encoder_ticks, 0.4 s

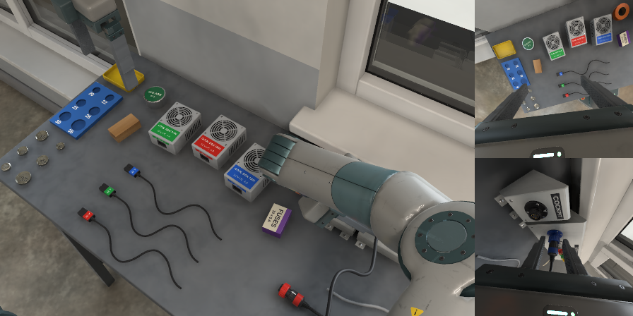R joints 99 -7 -122 83 -106 98 -153, 672 -23 83, 44 -61 -66, 71 -21 67, 42. L joints -16 118 20 107 116 -84 24, 481 505 282, 0 0 -100, 0 -100 0, 128. Torso joints 636. Base. Camera 233 -140 858, 37 45 -81, 71 -70 -6
3178,1963,660,2991,844,3158,312,42,1866,3390,2271,3263,3369,1094,2322,128,636,0,0,2048

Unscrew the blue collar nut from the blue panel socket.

3163,2025,749,2942,929,3126,388,42,1866,3390,2271,3263,3369,1094,2322,128,636,0,0,2048
